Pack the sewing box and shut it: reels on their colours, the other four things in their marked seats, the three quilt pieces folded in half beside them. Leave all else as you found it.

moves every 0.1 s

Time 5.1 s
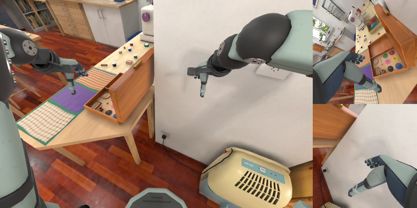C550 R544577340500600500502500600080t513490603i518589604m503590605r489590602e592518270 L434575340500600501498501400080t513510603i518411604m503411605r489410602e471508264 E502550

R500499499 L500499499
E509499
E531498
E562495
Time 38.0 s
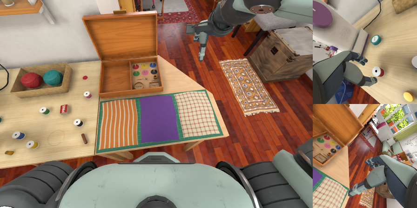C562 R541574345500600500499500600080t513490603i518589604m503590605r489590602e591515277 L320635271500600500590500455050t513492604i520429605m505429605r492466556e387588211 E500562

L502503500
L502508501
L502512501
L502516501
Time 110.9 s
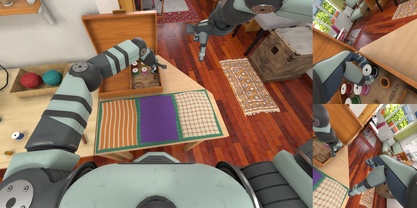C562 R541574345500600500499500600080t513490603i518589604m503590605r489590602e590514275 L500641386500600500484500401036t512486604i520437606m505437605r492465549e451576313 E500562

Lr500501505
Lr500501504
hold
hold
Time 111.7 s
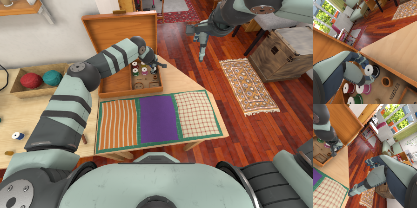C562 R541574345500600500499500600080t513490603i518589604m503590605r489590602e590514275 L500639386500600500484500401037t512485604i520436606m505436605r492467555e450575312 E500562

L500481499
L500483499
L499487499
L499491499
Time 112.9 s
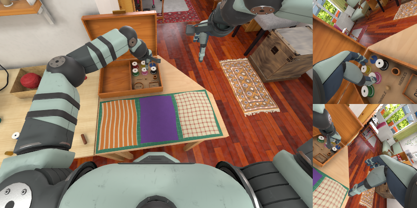C562 R541574345500600500499500600080t513490603i518589604m503590605r489590602e590514275 L490629382500600500485500401048t512491605i520430606m506430605r492466555e441570312 E500562

L456491485
L454492483499498500500
L454492482499498500500
L454492482499498500500
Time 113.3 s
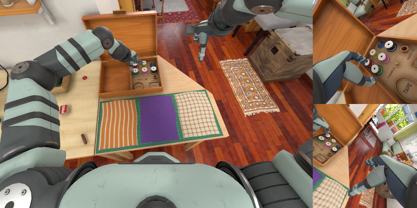C562 R541574345500600500499500600080t513490603i518589604m503590605r489590602e590514275 L471625375500600500488500401049t512492605i520430606m506429605r492466555e422569306 E500562

L454493482500498500500e462500481
L454494481500497500500e463504478
L455496479500494500500
L456497478500491500500
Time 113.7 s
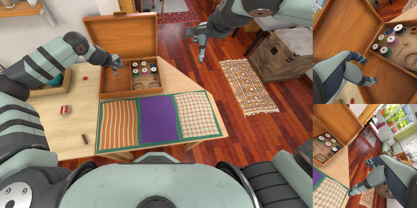C562 R541576345500600500499500600080t513490603i518589604m503590605r489590602e591515276 L451625367501600501495501400049t512492605i520430605m506429605r492466555e405570296 E500562

L456500477499490500500
L457499477499490500500
L457499476500490500500
L457499476500490500500e477503472
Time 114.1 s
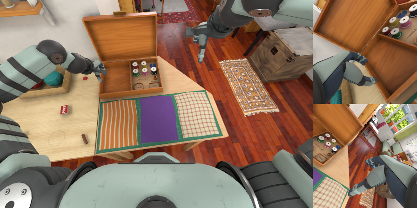C562 R541575345500600500499500600080t513490603i518589604m503590605r489590602e591515276 L432624357501600501510501401049t512492605i520430605m506429605r492466555e393569284 E500562

L457500476500490500500e479504470
L458500476500490500500e481503469
L458499476500491501500
L458500476499491501500
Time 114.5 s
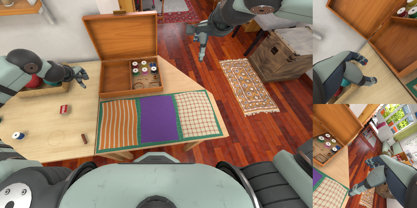C562 R541574345500600500499500600080t513490603i518589604m503590605r489590602e591514276 L413624347500600501524500403049t512492605i520430605m506429605r492466555e385569269 E500562

L458500476499490500500
L458500476500490500500
L458500474500490500500
L459500473500489500500
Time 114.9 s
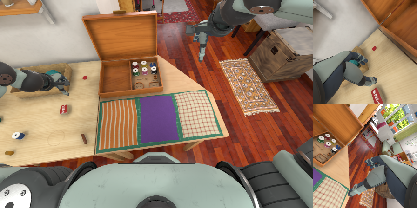C562 R541574345500600500499500600080t513490603i518589604m503590605r489590602e591514276 L395624336501600500539500408049t512492605i520430605m506429605r492466555e380570254 E500562

L460500473500489501500
L460500472500489501500
L461500470500489500500
L462501469500490500500
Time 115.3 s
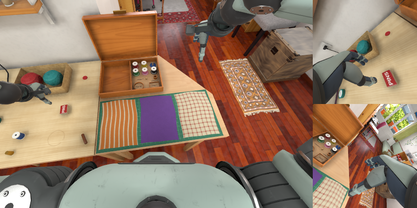C562 R541574345500600500499500600080t513490603i518589604m503590605r489590602e591514276 L378625323501600500554500416049t512492605i520430605m506429605r492466555e378570240 E500562

L463501468500491500500
L465501466500491500500
L467502465500490501500e504499470
L467502464500490501500e505497470
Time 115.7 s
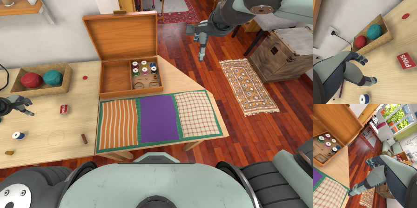C562 R541574345500600500499500600080t513490603i518589604m503590605r489590602e591514276 L362626309500600500565500424049t512492605i520430605m506429605r492466555e380571225 E500562

L468502463500490500500
L469502462500489500500
L470503462500489500500
L471504464500489500500
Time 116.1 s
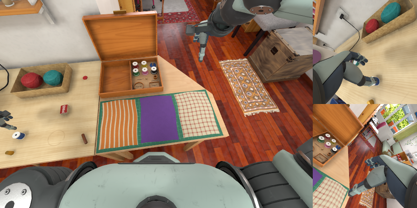C562 R541574345500600500499500600080t513490603i518589604m503590605r489590602e591515276 L350628295501600500575500434049t512492605i520430605m506429605r492466555e383571213 E500562

L478511472500492501500
L486518482500496501500
L494519491500498500500
L499516497
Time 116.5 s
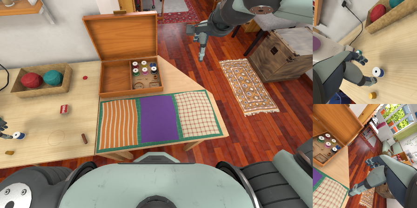C562 R541574345500600500499500600080t513490603i518589604m503590605r489590602e591515277 L343634286500600500580500440049t512492605i520430605m506429605r492466555e385572209 E500562

L501509499
hold
L501499499
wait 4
L502499500
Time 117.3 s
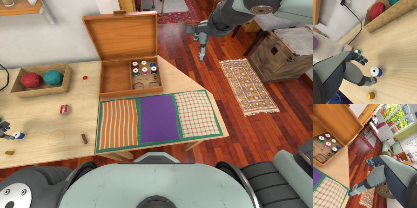C562 R541574345500600500499500600080t513490603i518589604m503590605r489590602e591515277 L343637286500600500580500440049t512492605i520430605m506429605r492466555e385572208 E500562

hold
hold
hold
L501508500
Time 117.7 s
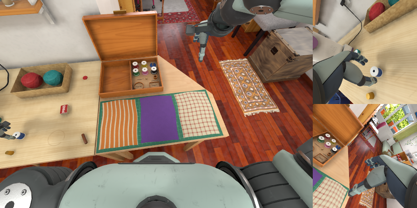C562 R541574345500600500499500600080t513490603i518589604m503590605r489590602e591515277 L343637286500600500580500440049t512492605i520430605m506429605r492466555e385572209 E500562

L501518500
L500522500
L500520500500500501500
L501512500
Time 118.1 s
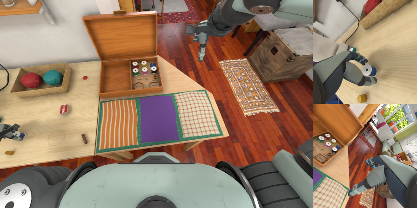C562 R541574345500600500499500600080t513490603i518589604m503590605r489590602e591515276 L343647287500600500580500440049t512492605i520430605m506429605r492466555e385573210 E500562

hold
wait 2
Lt500497500i500503500m500503500
Lt500495500i500505500m500505500
hold
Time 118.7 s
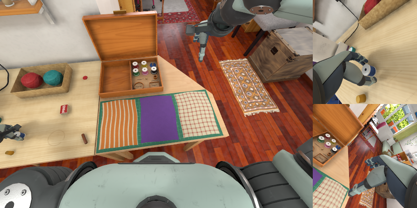C562 R541574345500600500499500600080t513490603i518589604m503590605r489590602e591515276 L343647287500600500580500440045t512490605i520432606m506432605r492466555e384574210 E500562

Lt500496500i500505500m500505500
Lt500496500i500505500m500505500
Lt500496500i500505500m500505500
Lt500495500i500506500m500505500
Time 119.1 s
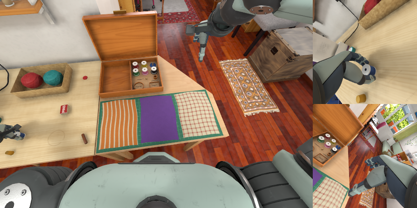C562 R541574345500600500499500600080t513490603i518589604m503590605r489590602e591515276 L343647287500600500580500440034t512485605i520438606m506438605r492466555e384574210 E500562

Lt500495500i500506500m500505500
Lt500495500i500506500m500505500
Lt500495500i500506500m500505500
Lt500499500i500506500m499500500
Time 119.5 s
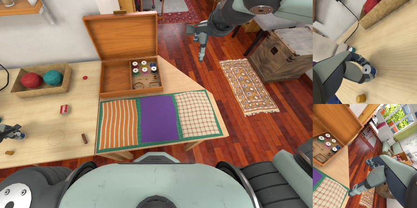C562 R541574345500600500499500600080t513490603i518589604m503590605r489590602e591515277 L343647287500600500580500440025t513481605i520445606m506442605r492466555e384574210 E500562

Lt500496499i500502499m500501499
Lt501490498i499503499m500504499r500500499
Lt501485496i499505498m500506498r500500497
Lt501488497m500505498
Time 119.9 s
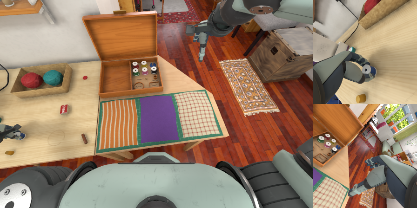C562 R541574345500600500499500600080t513490603i518589604m503590605r489590602e591515277 L343647287500600500580500440022t513479605i520446606m506443605r492466554e384574210 E500562

hold
Lr500500498
Lr500500498
hold
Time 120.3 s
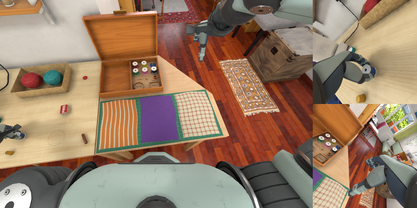C562 R541574345500600500499500600080t513490603i518589604m503590605r489590602e591515277 L343647287500600500580500440022t513479604i520446605m506443605r492466551e384574210 E500562

L501494499r500500498
L501484499
L502473502r500500498
L504463507500501500500
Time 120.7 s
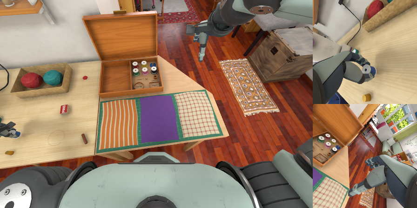C562 R541574345500600500499500600080t513490603i518589604m503590605r489590602e591515277 L344639288500600500580500440022t513479604i520446605m506443605r492466549e385573210 E500562

L508462513500502500500
L512469520499503500500m499506498r500499499
L513478521499503500500
L511485518500503500500
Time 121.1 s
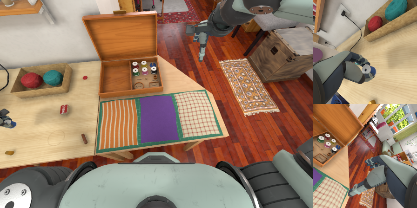C562 R541575345500600500499500600080t513490603i518589604m503590605r489590602e591515276 L348627296500600500578500437022t513479604i520446605m505443605r492466548e383571215 E500562

L507491511r500499499
hold
hold
L501499499t501488497i499506498r499499499
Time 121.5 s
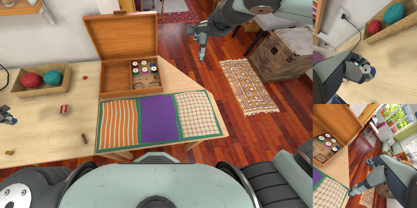C562 R541574345500600500499500600080t513490603i518589604m503590605r489590602e591514276 L349625298500600500577500436022t513479604i520446605m505443605r492465547e382571217 E500562

hold
B500500495
B500500481
B500500463
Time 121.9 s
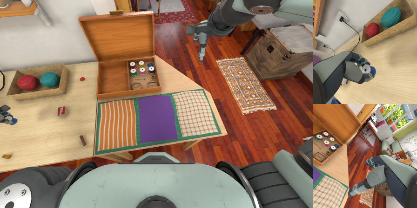C562 R541574345500600500499500600080t513490603i518589604m503590605r489590602e590515278 L349626298500600500577500436022t513479604i520446605m505443605r491464546e382571216 E500562

B500500452
B500500454
B500500466
B500500484
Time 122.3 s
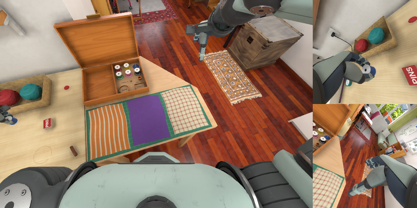C562 R541575345500600500499500600080t513490603i518589604m503590605r489590602e590515277 L349625298500600500577500436022t513479604i520446605m505443605r491464546e381571216 E500562

hold
hold
hold
hold
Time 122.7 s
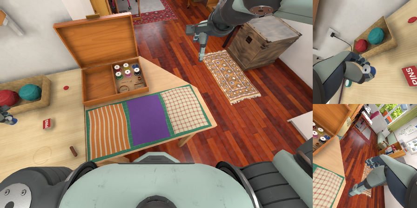C562 R541574345500600500499500600080t513490603i518589604m503590605r489590602e591514276 L349626298500600500577500436022t513479604i520446605m505443605r491464546e382571217 E500562

hold
L508498505500502500500
L516498512500505500500
L525497519500509500500
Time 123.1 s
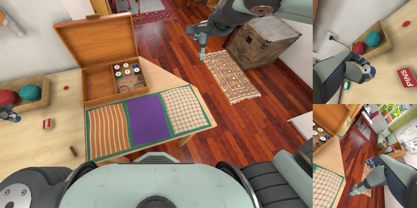C562 R541574345500600500499500600080t513490603i518589604m503590605r489590602e591515277 L354625302500600500574500432022t513479604i520446605m505443605r491464546e381571219 E500562

L532496525500511500500
L537495528500512500500
L538496529500512500500
L539496530501511500500
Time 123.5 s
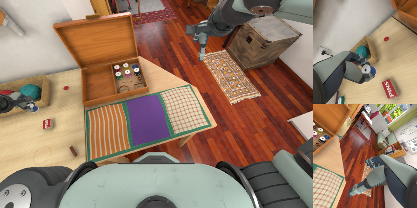C562 R541574345500600500499500600080t513490603i518589604m503590605r489590602e591515276 L367624312500600500562500422022t513479604i520446605m505443605r491464546e379571228 E500562

L539497531501511499500
L538497530500510499500
L538497530500510500500
L539497530500511500500
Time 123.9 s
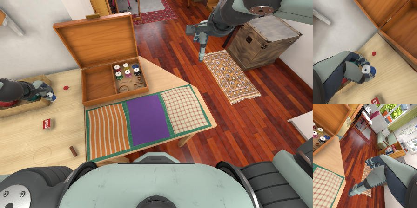C562 R541574345500600500499500600080t513490603i518589604m503590605r489590602e591514276 L385623328500600500547500412022t513479604i520446605m505443605r491464546e378570242 E500562

L538498530500512500500
L538498530500511500500
L538498530501511500500
L538498530501511500500
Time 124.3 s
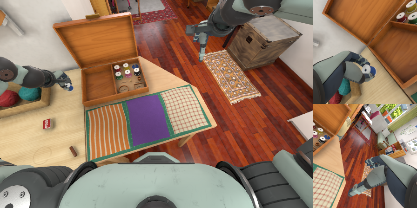C562 R541574345500600500499500600080t513490603i518589604m503590605r489590602e591514276 L401623342500600500532500405022t513479604i520446605m505443605r491464546e381569257 E500562

L538498530500510500500
L538498530500509500500e515500538
L538498531501509500500e517503536
L538499530501510500500
